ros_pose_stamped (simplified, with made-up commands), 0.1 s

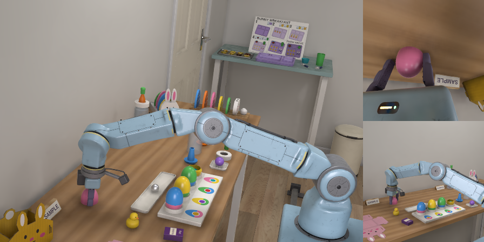R 735 239 15, 5 2 -100, -48 88 0, 65. Base. Camera 210 1391 750, 22 -91 -34, -96 -27 10
pose: {position: {x: 0.7349, y: 0.2393, z: 0.0149}, orientation: {x: -0.247, y: 0.969, z: 0.004, w: 0.026}}
gripper: {position: 0.0652}
base: {forward: 0.0000, left: 0.0000, turn_left: 0.000}

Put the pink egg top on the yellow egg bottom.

pose: {position: {x: 0.7349, y: 0.2393, z: 0.0159}, orientation: {x: -0.247, y: 0.969, z: 0.004, w: 0.026}}
gripper: {position: 0.0512}
base: {forward: 0.0000, left: -0.0002, turn_left: 0.000}
